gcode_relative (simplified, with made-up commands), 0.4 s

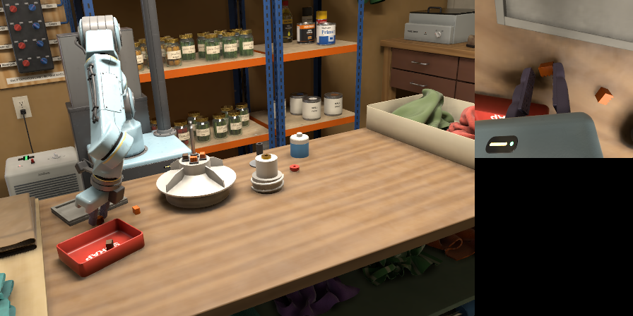R 570 -150 22, -25 -22 -94, -65 76 0, 27. Base. Camera 1591 -224 521, -86 37 -37, 42 91 -6

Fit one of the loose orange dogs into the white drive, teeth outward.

G91 G1 X0.0 Y0.0 Z0.0 A0.0 B0.0 C0.0 S6.9
